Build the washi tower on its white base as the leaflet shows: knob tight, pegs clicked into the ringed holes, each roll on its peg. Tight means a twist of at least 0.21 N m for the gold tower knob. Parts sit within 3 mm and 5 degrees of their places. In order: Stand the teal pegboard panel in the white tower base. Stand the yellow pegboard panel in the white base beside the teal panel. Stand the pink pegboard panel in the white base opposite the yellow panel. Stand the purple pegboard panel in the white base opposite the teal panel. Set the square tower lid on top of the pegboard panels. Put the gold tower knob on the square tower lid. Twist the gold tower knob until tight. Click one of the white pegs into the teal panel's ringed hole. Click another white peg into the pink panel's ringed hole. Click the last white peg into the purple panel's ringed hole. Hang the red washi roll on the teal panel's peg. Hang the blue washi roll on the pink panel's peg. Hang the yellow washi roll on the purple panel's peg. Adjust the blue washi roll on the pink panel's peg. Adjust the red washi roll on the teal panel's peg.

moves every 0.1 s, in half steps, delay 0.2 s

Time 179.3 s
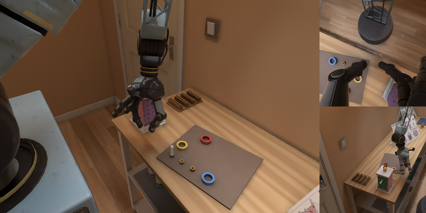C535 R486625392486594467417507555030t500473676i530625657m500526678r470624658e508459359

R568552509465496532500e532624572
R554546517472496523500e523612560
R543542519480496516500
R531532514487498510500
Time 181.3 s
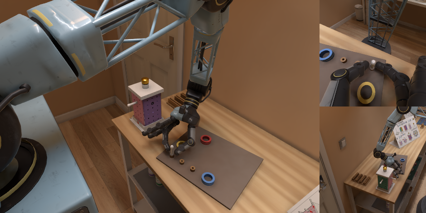C535 R509655394459564434413496550018t500478675i530622659m500519677r470622660e525511380

Rt500505500m500495500
hold
Rm500495500
Rt500504500m500495500
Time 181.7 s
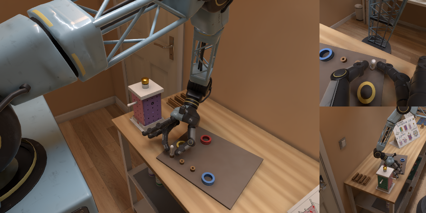C535 R509655394459564435413496550018t500478676i530623659m500520678r470622659e525511380

Rt500504500m500495500
Rt500504500m500495500
Rt500504500m500495500
Rt500502499m500496498
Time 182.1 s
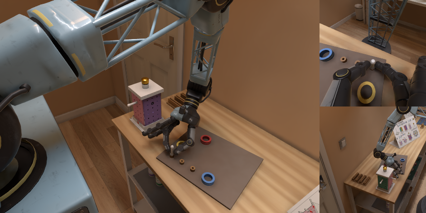C535 R509655394459564435413496550009t500483676i530622659m500514678r470622659e525511380

Rt500507497i500499500m500487494r500499500
Rt500512494i500495504m500479489r500496504
Rt500514494i500492506m500478489r500492506
Rt500514494i500493505m500478490r500493506
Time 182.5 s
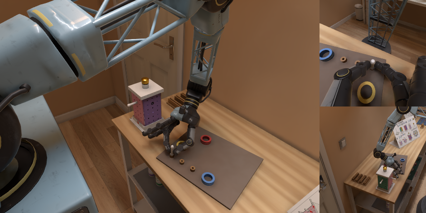C535 R509655394459564435413496550005t500484676i530620661m500512678r470620661e525511380

Ri500495503m500478490r500492506
Ri500499501r500492505
Ri500501499r500493505
hold
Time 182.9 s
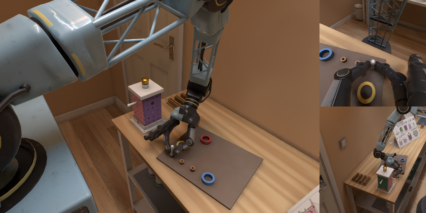C535 R509655394459564435413496550004t500485675i530606671m500512677r470612668e525511380

Rr500496502
R500490500i500503498r500500499
R500480500502500499500
R500468500505498497500r500497501
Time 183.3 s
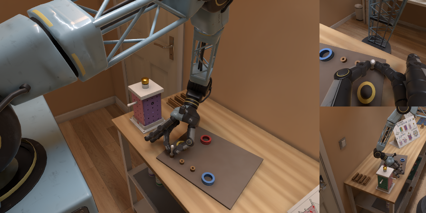C535 R509655394459564435413496550004t500485675i530603673m500512677r470604672e525511380

R498460504509492495500r500493504
R494456510524482489500e494422469
R491458517538470482500r500493503e488398459
R492460518546466483500
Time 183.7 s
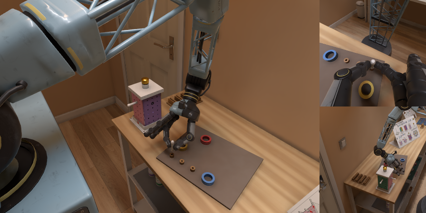C535 R509648395464568437411496546004t500485675i530604673m500512677r470601673e524504379

R489464525548464484500
R490470527549464488500r500498501
R490472527551464492500
R493476525551464496500
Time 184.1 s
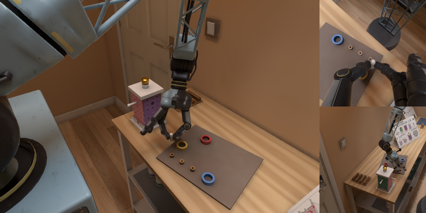C535 R507641400487590457402496521004t500485675i530604673m500512677r470596676e519482371

R493478527552466498500
R494480529552466502500
R493482527551464508500
R494486526550464510500
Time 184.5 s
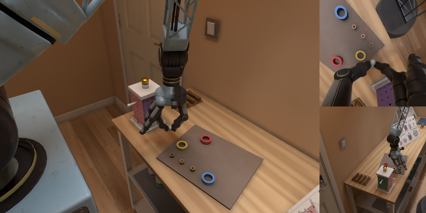C535 R506637407497600491400496494004t500485675i530605673m500512677r470594676e514466362

R495490528546466512500
R496494525540472514500e576530419
R498496520533476513500e583546415
R498498517529480513500e589562407
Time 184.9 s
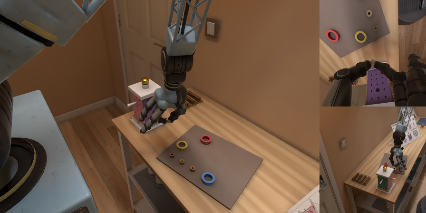C535 R503633414488597522406496467004t500485675i530605673m500512677r470594677e520462348

R498498517527480514500e596578398
R498500517525482515500e596594391
R498500520525482515500e591610390
R496500521525482515500e584622389
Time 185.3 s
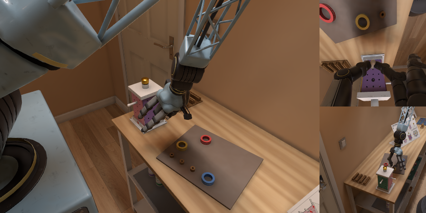C535 R502632418474589538413495452004t500485675i530605673m500512677r470594677e537473331

R491498524521484513500
R484498532516488512500
R477500536509492508500
R480500533
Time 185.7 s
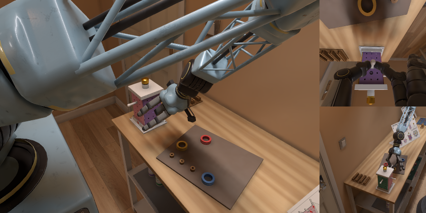C535 R500631423461579547420496441004t500485675i530605672m500512677r470594677e553494312

R485500522504500502500
R489500513
R493500508
R498500504
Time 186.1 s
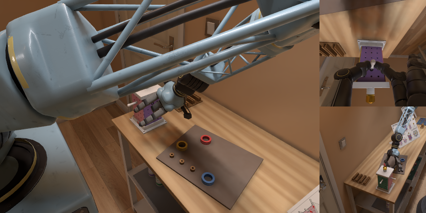C535 R496631429458576549421496438004t500485675i530605672m500512677r470594677e556503312

hold
hold
hold
hold
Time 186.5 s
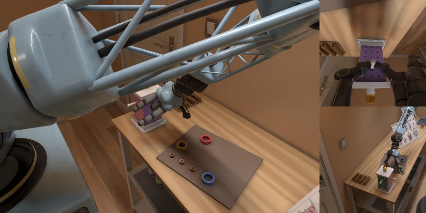C535 R495631430458576549421496439004t500485675i530605672m500512677r470594677e556503313

R498500501
R498500504
R495500507
R494500510
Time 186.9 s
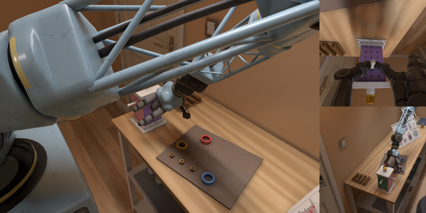C535 R495631430458576549421496439004t500485675i530605672m500512677r470594677e556503313

R494500510
R493500508
R494500506
R496500505
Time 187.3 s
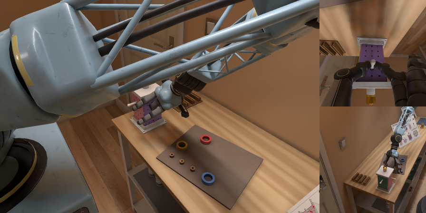C535 R494631432458576549421496439004t500485675i530605672m500512678r470594677e555503316

R496500505
R497500506500502500500
R497498506
R496498505
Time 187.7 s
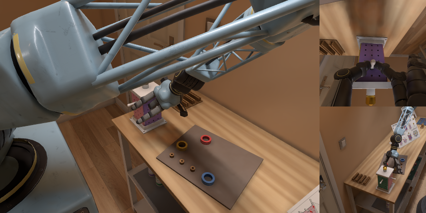C535 R493632433458576549421496439004t500485675i530605672m500512677r470594677e555502318

R496500505
R497500506
R495500507
R493498508
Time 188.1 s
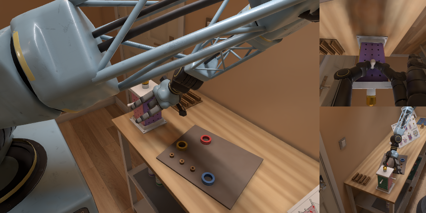C535 R492631434458576549421496439004t500485675i530605672m500512677r470594677e554501319

R493500508
R493500511
R493500511
R491500512
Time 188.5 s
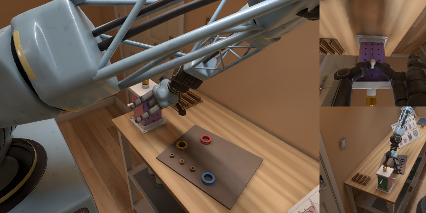C535 R492631435458576549421496439004t500485675i530605672m500512677r470594677e554501320

R491500512
R493500511
R500500500
hold
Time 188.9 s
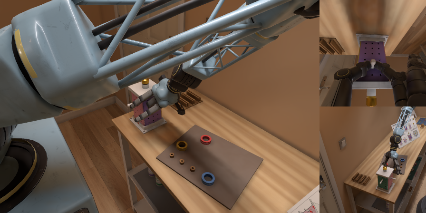C535 R491631436458576549421496439004t500485675i530605672m500512677r470594677e553501322

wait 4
R498500501
R499500498
hold
R501500497
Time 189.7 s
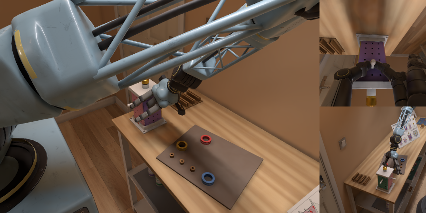C535 R491631435458576549421496439004t500485675i530605672m500512678r470594677e554501321

hold
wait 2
R500498500
R499498503t500510496i500502499m500483493
Rt500504499i500501500m500494498
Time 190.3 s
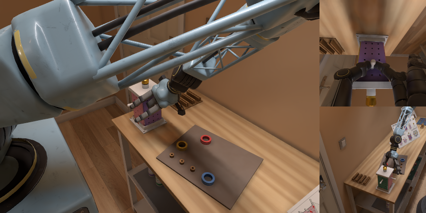C535 R491631435458576549421496439004t500485675i530605672m500512678r470594677e554501321

Rt500499500m500501500
hold
Rt500499500
R498500501t500499500m500500499
Rt500497500i500502499m500503500r500502499
Rt500492500i500508495m500508500r500511494
Rt500492500i500512492m500508500r500517491
